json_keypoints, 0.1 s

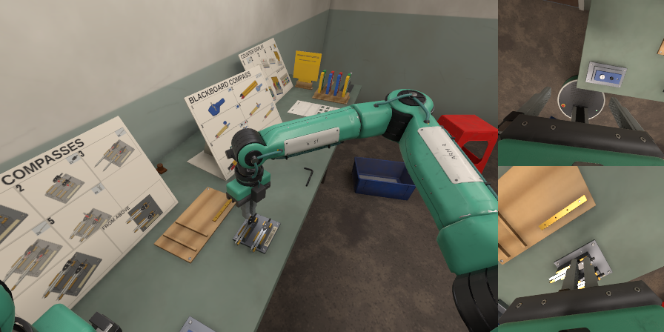R 542 -370 53, 0 1 -100, -34 -94 0, 11. L 492 92 238, 0 0 -100, 0 -100 0, 110. Base. Camera 325 52 579, 36 -70 -61, -89 -46 0
{"right": {"points": [541.9, -370.3, 173.3, 547.1, -355.1, 53.4, 536.4, -384.2, 53.3]}, "left": {"points": [492.4, 91.8, 357.9, 492.1, 26.9, 237.8, 492.1, 156.9, 237.9]}, "base": [0.0, 0.0, 0.000]}

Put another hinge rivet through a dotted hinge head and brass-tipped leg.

{"right": {"points": [549.9, -373.0, 171.0, 553.5, -357.2, 51.1, 547.0, -387.5, 50.9]}, "left": {"points": [492.5, 92.0, 357.7, 492.2, 27.0, 237.7, 492.2, 157.0, 237.7]}}
